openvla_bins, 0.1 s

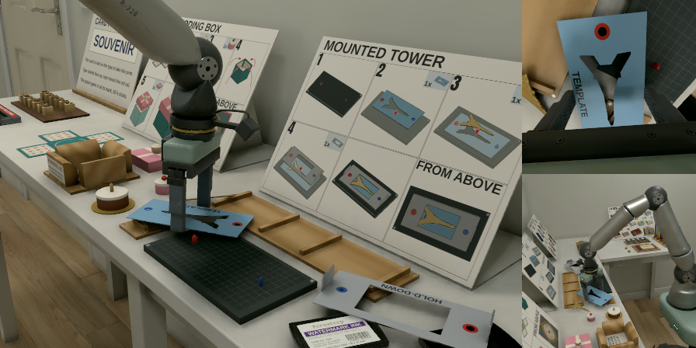R -107 57 843, -6 95 32, -28 29 -91, 89. Base. Camera 379, 1 -94 -35

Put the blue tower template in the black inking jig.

129 123 124 128 120 125 195 128 128 128
